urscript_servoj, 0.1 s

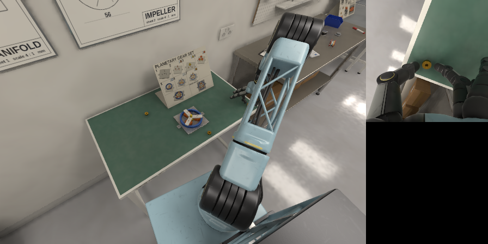R joints 54 53 3 85 -3 41 -82, 533 -600 31, 0 0 -100, 84 54 0, 35, tips 0 -30 176, 30 124 157, 0 28 178, -30 125 157. Torso joints 574. Camera 8 170 867, 55 -27 -79, -44 -90 0
servoj([0.9346, 0.9320, 0.0477, 1.4914, -0.0580, 0.7127, -1.4294])
rq_move(196)
set_thumb([0.000, -0.030, 0.176])
set_index([0.030, 0.124, 0.157])
set_middle([0.000, 0.028, 0.178])
set_ring([-0.030, 0.125, 0.157])
set_torso([0.574])

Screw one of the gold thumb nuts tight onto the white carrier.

servoj([0.9348, 0.9420, 0.0477, 1.4905, -0.0584, 0.7019, -1.4289])
set_index([0.030, 0.125, 0.158])
